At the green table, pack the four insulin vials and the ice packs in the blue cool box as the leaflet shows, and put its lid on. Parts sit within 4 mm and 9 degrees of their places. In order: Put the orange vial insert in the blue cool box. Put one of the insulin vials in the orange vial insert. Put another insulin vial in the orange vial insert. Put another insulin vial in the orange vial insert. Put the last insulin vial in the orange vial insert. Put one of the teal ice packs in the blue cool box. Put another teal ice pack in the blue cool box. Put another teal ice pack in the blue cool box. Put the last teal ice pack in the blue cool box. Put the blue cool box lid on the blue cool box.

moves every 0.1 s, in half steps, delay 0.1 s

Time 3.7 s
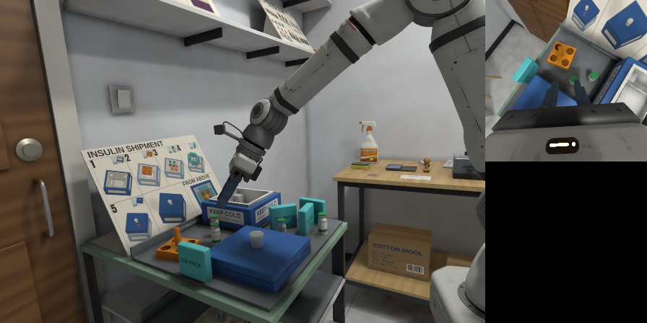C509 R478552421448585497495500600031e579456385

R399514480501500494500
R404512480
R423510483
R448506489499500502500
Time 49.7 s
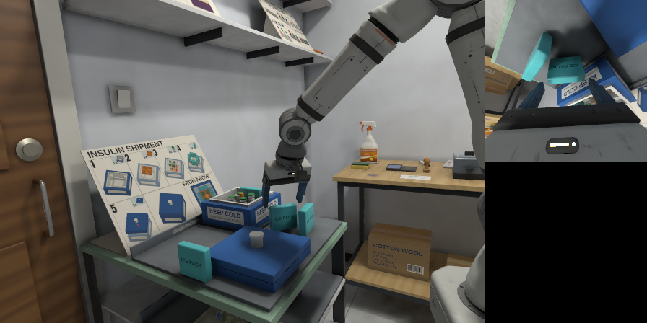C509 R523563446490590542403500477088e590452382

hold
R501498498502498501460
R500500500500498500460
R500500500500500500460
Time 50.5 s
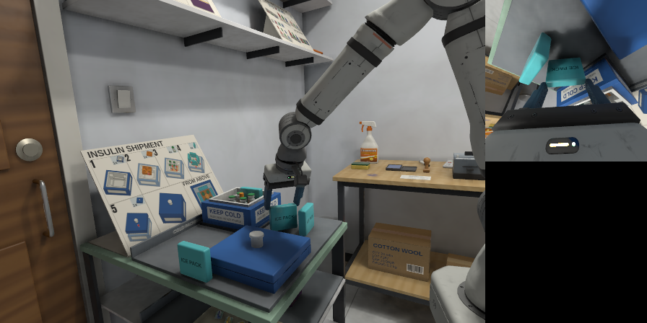C509 R523563446489590542403500476075e591452382

R496424502500482500500
R488406509500470500500
R469408523502462501500
R447426540502460501500
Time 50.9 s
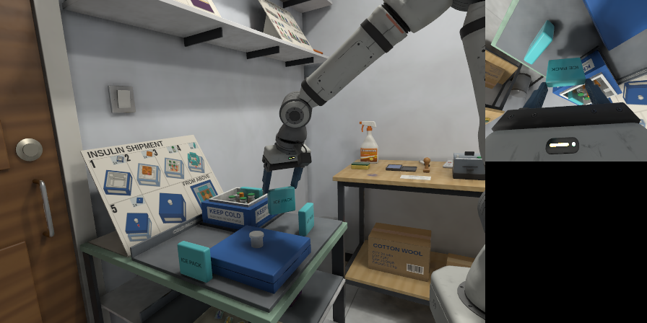C509 R521546447482590539408499460075e599450377

R427458556501460498500
R417482566501460498500
R413496568502460501500
R416500568502462501500
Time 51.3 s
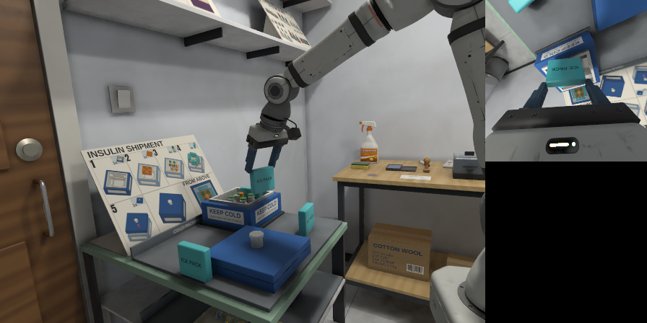C509 R505538459472590532424500435075e588454388

R417506566502464501500
R420512564502468501500
R435516551502480501500
R456516536
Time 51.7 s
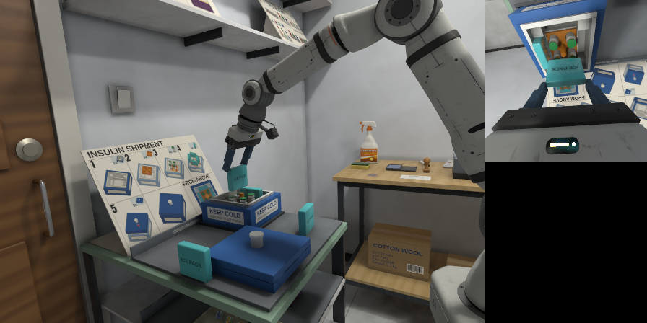C509 R488540473465590525443500418075e574462401

R479510518
R494504506
hold
hold
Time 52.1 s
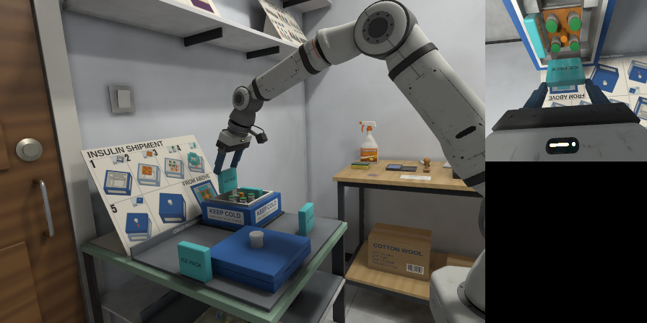C509 R484542477464590525444500417075e572464403

hold
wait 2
R498510499
R497524498
R497540498
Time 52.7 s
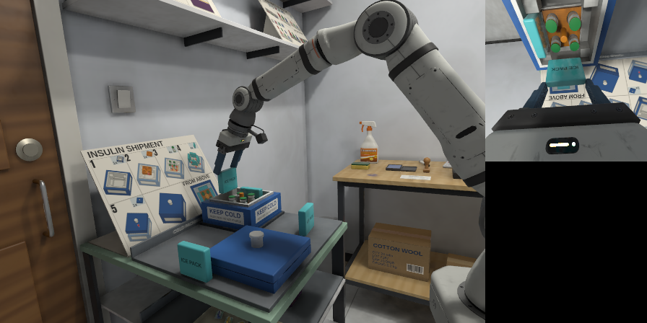C509 R483543477464590525444500417075e571465403

R498550499
R499552502
R499548502
R500540500
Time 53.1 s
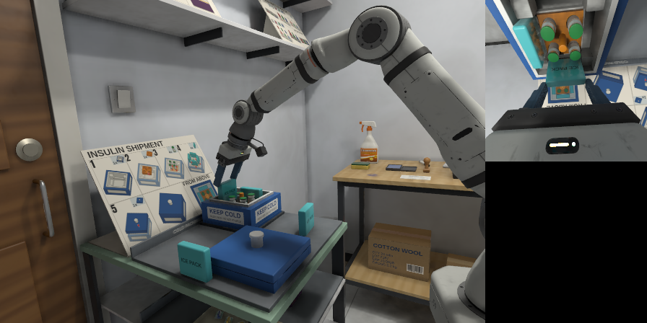C509 R483554477464590525444500417075e568467406

R500532500
R500518500
hold
hold
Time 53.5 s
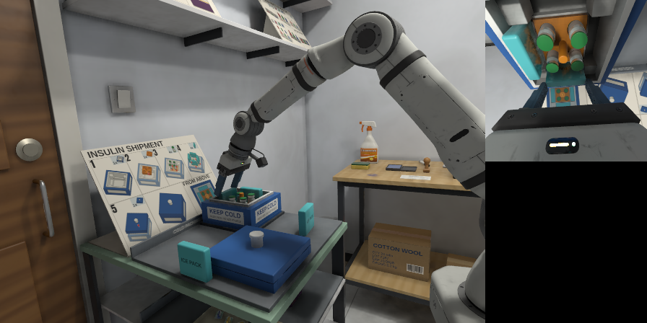C509 R483559477463590525444500417075e567468406

R500506500498500499510
R501506498498500499509
hold
hold
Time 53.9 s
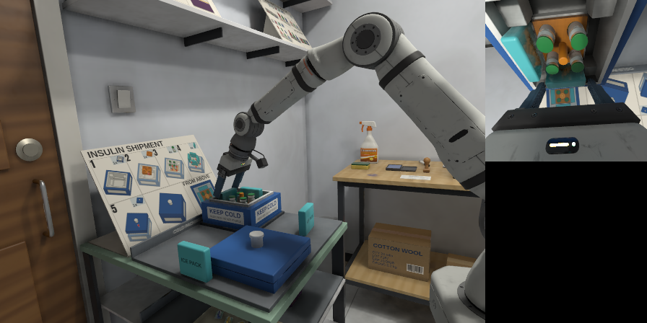C509 R483560477464590524444499417084e567468407

R500494500
R498480499
R499464490502500501495
R497464451
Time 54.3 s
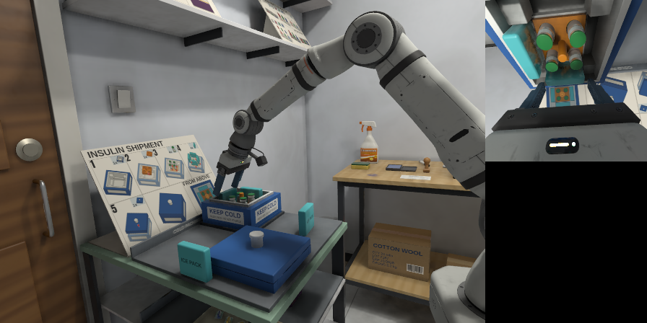C509 R483556476464590524444500417079e568467405

R496478412500500500492
R491490393500500500500
R490496390502500501493
R492498389
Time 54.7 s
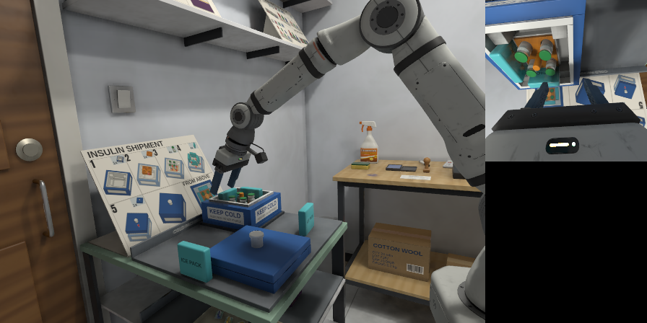C509 R481553455463589526443500418064e572461394

R493498387499500502492
R492500389
R492500389500500500493
R492500389
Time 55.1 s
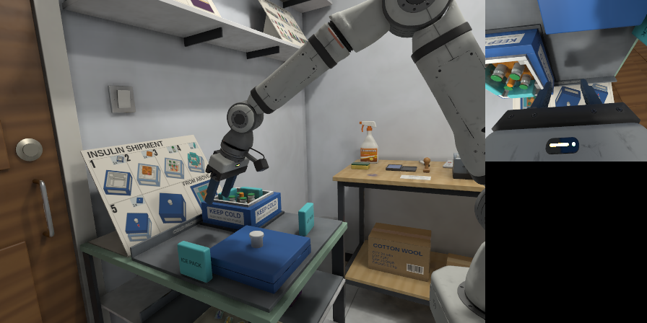C509 R479553431463589526443500418049e576457383

R492498389499500502493
R490500390499500502500
R490502390499500502496
R490506390
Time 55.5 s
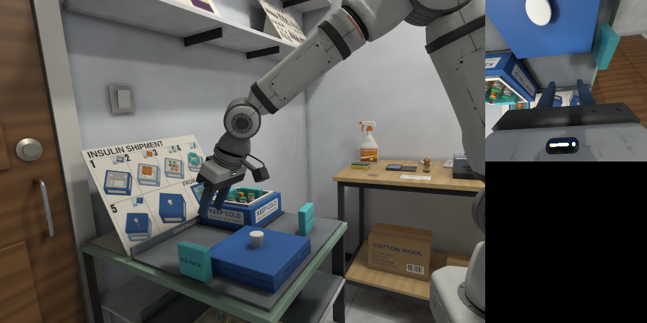C509 R477553408462588527443500418038e578455375

R493510394500498500500
R495510417
R497510444
R499506471
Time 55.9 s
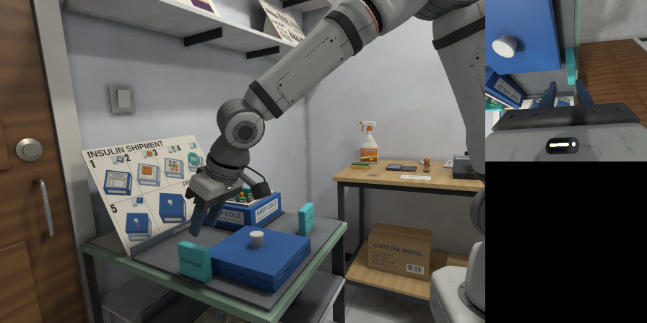C509 R476555390461588527443500418038e578455369

hold
hold
hold
hold
